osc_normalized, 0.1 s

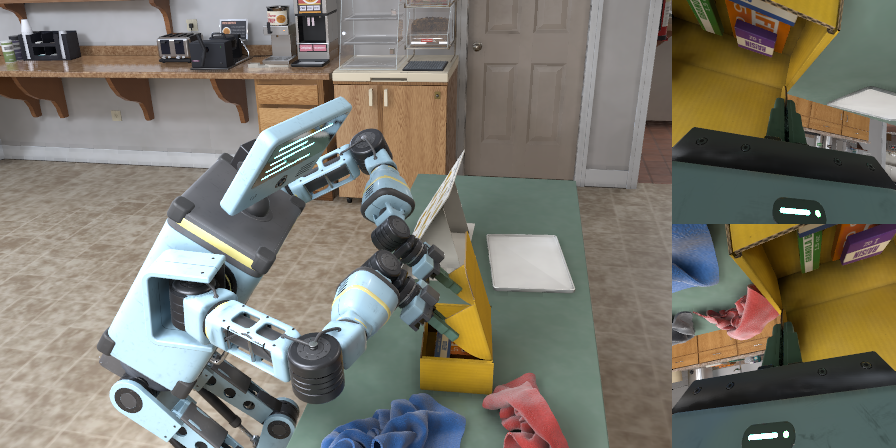R 602 -136 142, 75 -5 -66, 9 100 2, 2. L 607 68 141, 75 3 -67, -6 100 -2, 2. Base. Camera 608 -1392 952, -18 90 -40, 98 17 -5

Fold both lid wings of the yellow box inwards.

[-0.023, 0.002, -0.047, -0.007, -0.126, -0.003, 0.94, -0.025, -0.002, -0.045, -0.006, -0.129, -0.008, 0.94, 0.000, 0.000, 0.000]
